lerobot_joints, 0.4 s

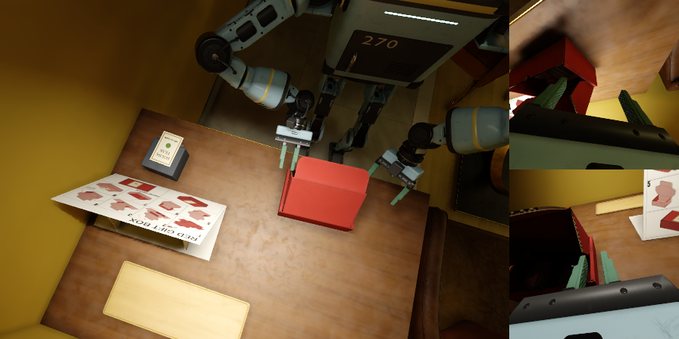R joints 80 52 -123 129 -23 -83 114, 422 -234 128, 93 -2 -38, -1 -100 3, 26. L joints 122 9 -147 120 -157 46 109, 446 64 143, 60 -25 -76, 61 75 24, 96. Torso joints 510. Base. Camera 735 -282 1074, -28 -5 -96, -19 98 0
{"right_j1.pos": 79.7, "right_j2.pos": 52.0, "right_j3.pos": -123.2, "right_j4.pos": 129.4, "right_j5.pos": -23.0, "right_j6.pos": -82.9, "right_j7.pos": 113.8, "right_grip.pos": 23, "left_j1.pos": 122.4, "left_j2.pos": 8.7, "left_j3.pos": -146.8, "left_j4.pos": 120.4, "left_j5.pos": -157.1, "left_j6.pos": 45.6, "left_j7.pos": 108.6, "left_grip.pos": 87, "t1.pos": 510.0, "forward.pos": 0.0, "left.pos": 0.0, "turn_left.pos": 0.0}

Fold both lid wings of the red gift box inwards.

{"right_j1.pos": 85.6, "right_j2.pos": 64.9, "right_j3.pos": -123.6, "right_j4.pos": 133.9, "right_j5.pos": -18.8, "right_j6.pos": -66.7, "right_j7.pos": 101.5, "right_grip.pos": 72, "left_j1.pos": 126.5, "left_j2.pos": 8.6, "left_j3.pos": -147.1, "left_j4.pos": 112.5, "left_j5.pos": -127.1, "left_j6.pos": 25.5, "left_j7.pos": 65.7, "left_grip.pos": 87, "t1.pos": 509.9, "forward.pos": -0.1, "left.pos": -0.2, "turn_left.pos": 0.0}
